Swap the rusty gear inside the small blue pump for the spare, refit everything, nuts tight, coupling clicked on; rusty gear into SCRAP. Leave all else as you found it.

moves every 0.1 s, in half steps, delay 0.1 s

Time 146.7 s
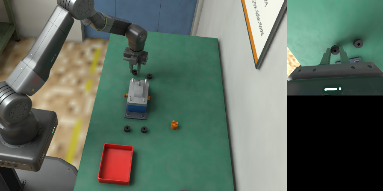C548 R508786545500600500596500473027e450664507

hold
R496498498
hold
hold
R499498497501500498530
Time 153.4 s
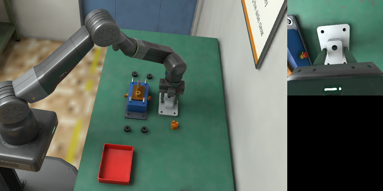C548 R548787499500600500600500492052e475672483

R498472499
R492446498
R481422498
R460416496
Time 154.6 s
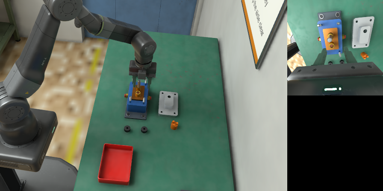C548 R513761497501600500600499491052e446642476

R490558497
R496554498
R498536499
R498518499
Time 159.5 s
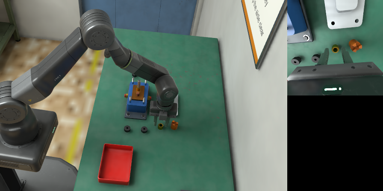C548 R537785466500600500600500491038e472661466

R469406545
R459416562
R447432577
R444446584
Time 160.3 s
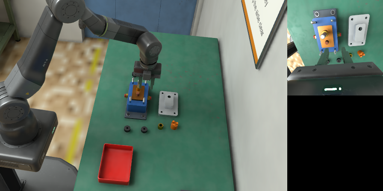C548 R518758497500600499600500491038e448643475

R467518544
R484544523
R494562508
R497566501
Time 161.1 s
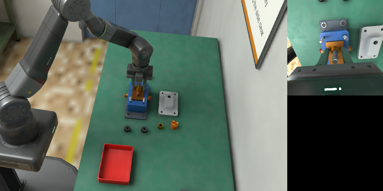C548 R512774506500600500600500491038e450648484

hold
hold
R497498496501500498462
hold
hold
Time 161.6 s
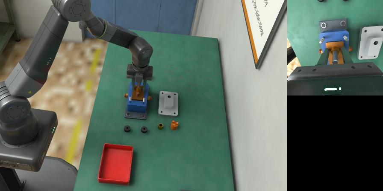C548 R512774506500600500600500491038e451648484

R500498500
hold
hold
R498496499
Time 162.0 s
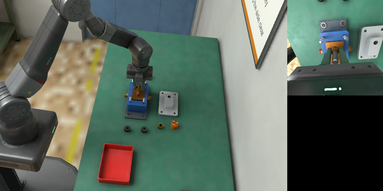C548 R512774506500600500600500491023e451648484

R498482499
R496464498
R496452498
R497444496
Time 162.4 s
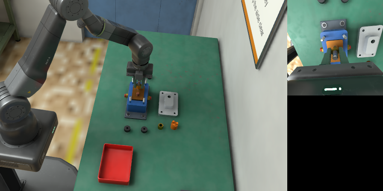C548 R512769506501600500600499491023e449647483

R498434499
R499432502
R500450513
R501476530
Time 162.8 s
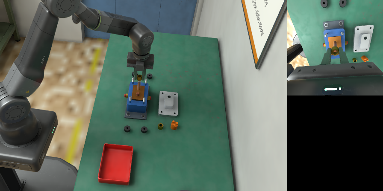C548 R512755507501600500600499491023e443642479

R506512556
R509542578
R511558592
R511560596
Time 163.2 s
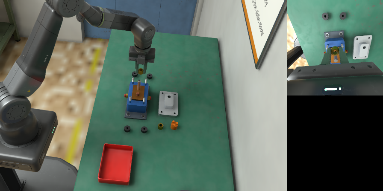C548 R514760521500600499600500491023e445646486

R511560596
R511560596
R510558594
R508554588
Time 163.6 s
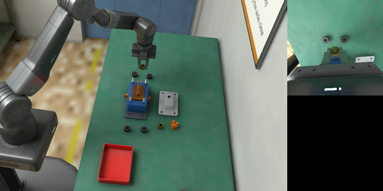C548 R517774542500600499600500491023e452660501

R505546567
R503538544
R503536521
R500540509
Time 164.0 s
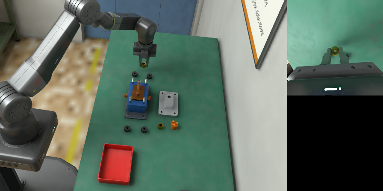C548 R518784556500600500600500491023e455672511

R499534502
R498520499
R498506499
hold
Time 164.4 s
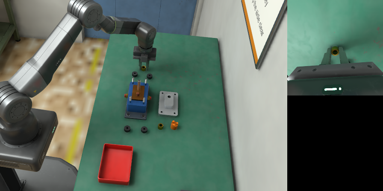C548 R519791556500600500600500491023e456677513

hold
R499498497500500500540
R499498497500500500540
R496498498502500501540
R496498498502500501540
R498498499500500500540
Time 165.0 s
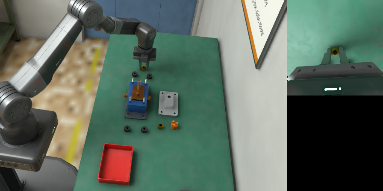C548 R519791556500600500600500492027e457677513

R498498499500500500520
hold
hold
R499494497
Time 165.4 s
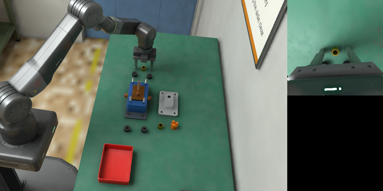C548 R519791556500600500600500492068e457677513

R499478497
R497458492
R493446472
R490442446
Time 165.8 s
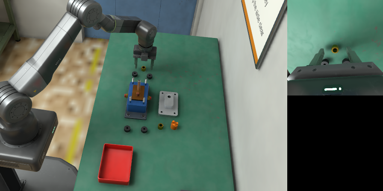C548 R519787556500600501600500492068e456675512

R490438420
R487436403
R485436397
R484438396
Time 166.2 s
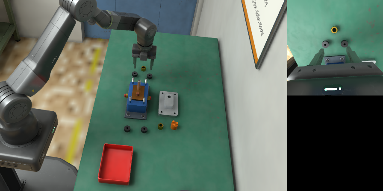C548 R517774540500600501600500491068e452660501

R484446392
R485454388
R486466395
R486482406
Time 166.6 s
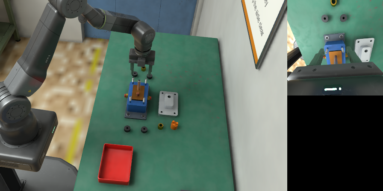C548 R513762517500600501600500492068e446646485

R490512433
R494538462498500499500
R497562483
R498570495
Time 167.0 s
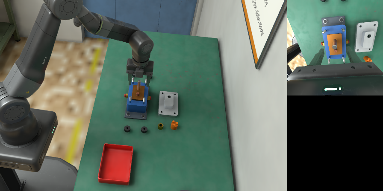C548 R511764502500600501600500492068e446643479

R498554499
R498532499
R496512498
hold
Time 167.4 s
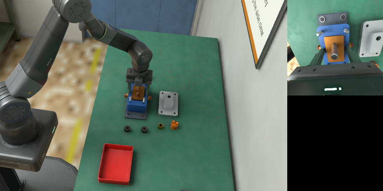C548 R511776502500600500600500492068e452648482

hold
R498498499500500500460
R498498499500500500460
R498498499500500500460
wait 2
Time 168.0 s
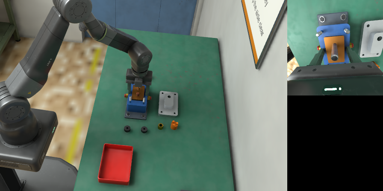C548 R511776502500600500600500491068e452649483

R499498497500500500460
R499498497500500500490
R498498499500500500490
R496490498500500500490
R496474498
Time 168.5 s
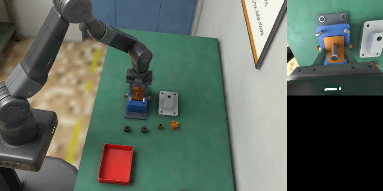C548 R511776502500600500600500492054e452649483

R498456499
R498446499
R499438497
R499430497
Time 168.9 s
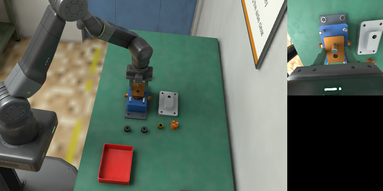C548 R511769502500600500600500492054e448645480

R501432503
R508440511
R525464526
R546496547
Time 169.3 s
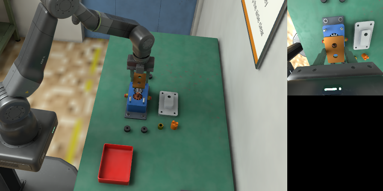C548 R512755503500600500600500492054e443641477

R564524565
R573536573
R573546573
R568556571
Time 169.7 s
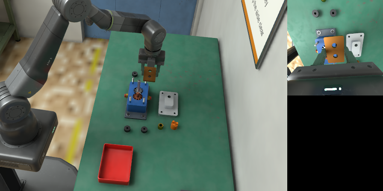C548 R526759516499600500600501492054e453651486

R563566566
R559574562
R551574551
R541566540
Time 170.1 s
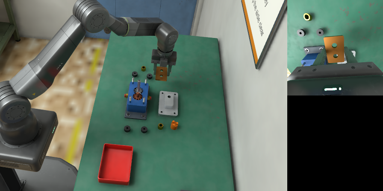C548 R540773531499600500600501492054e466671497

R527554527
R512550512
R503540504
R498526499
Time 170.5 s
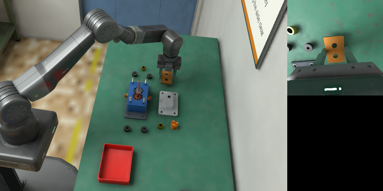C548 R547787537500600500600500492054e472685502

R498512499
hold
hold
hold
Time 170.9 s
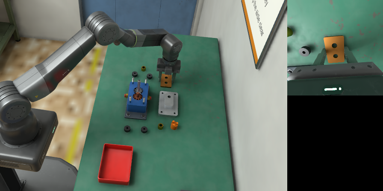C548 R547791537500600500600500492054e473688503

R497498496500500500512
hold
hold
R498498499
R498486499
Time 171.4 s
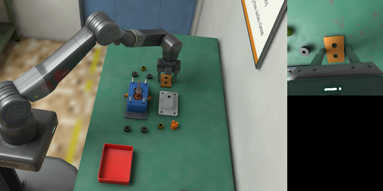C548 R547791537500600500600500492066e473688503

R498466499
R490442488
R476424473
R459412456
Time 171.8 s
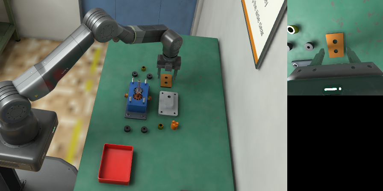C548 R546783536500600500600500492066e471684502

R447412441
R438418430
R432426425500500500500
R428440420
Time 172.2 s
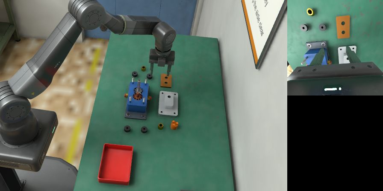C548 R534765523500600500600500491066e461662492

R424456414
R423476411
R425492417
R440514435
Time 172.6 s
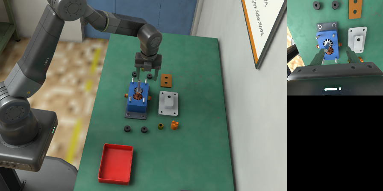C548 R518757505501600500600499492066e448645480

R464538460
R483560481
R493574492
R497566496
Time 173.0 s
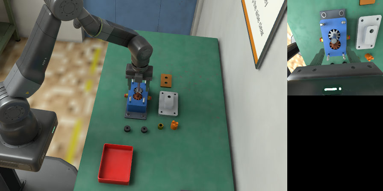C548 R511767497500600500600500491066e446643477

R498544499
R498522499
hold
hold
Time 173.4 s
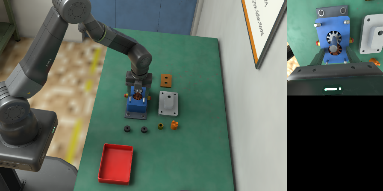C548 R511776497500600500600500492066e452647480

hold
R498498499500500500460
R498498499500500500460
R496498498500500500460
hold
R499498497500500500460
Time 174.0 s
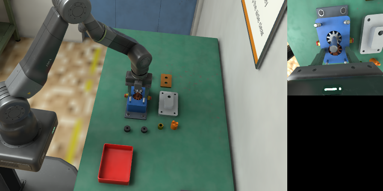C548 R511776497500600500600500491051e452648480

R499498497500500500460
hold
hold
hold
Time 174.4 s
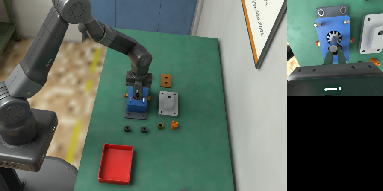C548 R511776497500600500600500491013e452648480

hold
R498488499
R498474499
R496460498
R496450498
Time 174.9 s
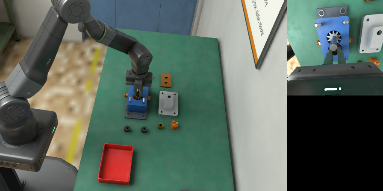C548 R511773497500600500600500491013e451646480

R498446499
R499448497
R499450497
R498448499
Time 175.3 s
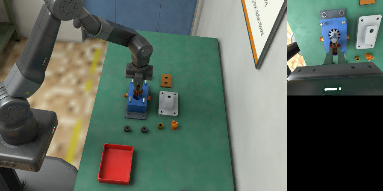C548 R511763497500600500600500492013e445642476

R496442498
R497432496
R496436489
R491452473
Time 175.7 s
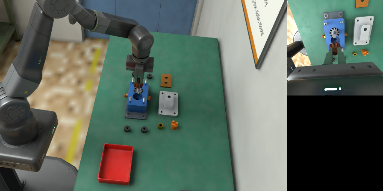C548 R511751497500600500600500492013e440638473

R484480446
R479510414
R476528395
R471536386
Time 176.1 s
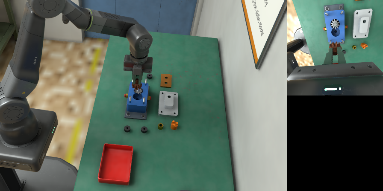C548 R508746486500600500600500492013e435634466

R470538383
R470538383
R470538383
R470536383
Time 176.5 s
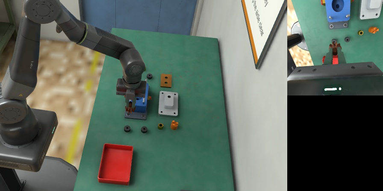C548 R502755461500600500600500492013e435632457

R470538383
R470538383
R472536388
R475534397
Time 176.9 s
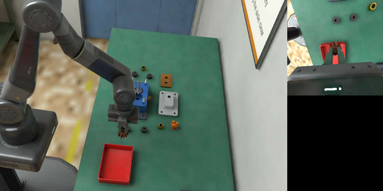C548 R496763436500600500600500491013e438633448

R479528416
R485518444
R492508471
R496500489
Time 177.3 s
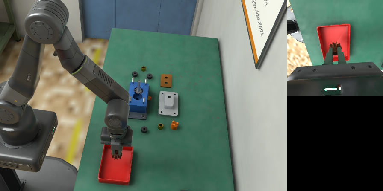C548 R491770418500600500600500491013e443635439

R498498499
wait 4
R499498502
hold
hold
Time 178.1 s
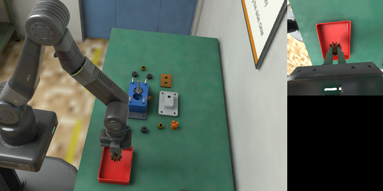C548 R491770416500600500600500491013e443635438

hold
R497516501
R497536501
R499544502
R500540500
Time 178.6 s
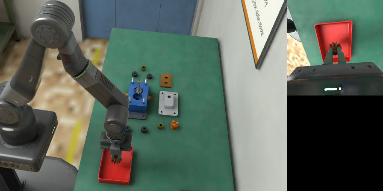C548 R491776417500600500600500491013e447637438

R497528501
R496516500
R497506501501500498500
hold
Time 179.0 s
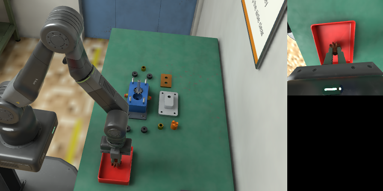C548 R491781417500600500600500491013e452641438

hold
R500502500500500500517
hold
hold
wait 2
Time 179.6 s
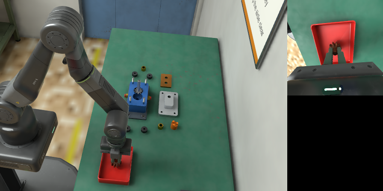C548 R491781417500600500600500491014e452641437

hold
R497494501
R497476501
R498456499
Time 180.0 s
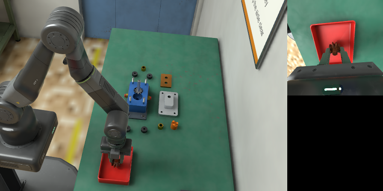C548 R491781417500600500600500491030e452641437

R507442495
R521442488
R550462475
R576486459
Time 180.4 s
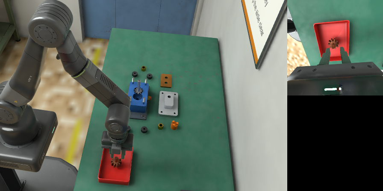C548 R493770415500600500600500492030e445636438

R596502449
R604506446
R605504444
R605504444
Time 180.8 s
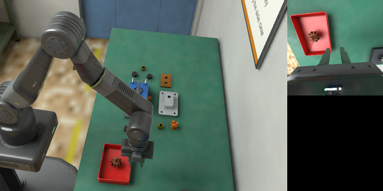C548 R513769405500600500600500492030e455643432

R605504444
R607504445
R607504445
R604504446
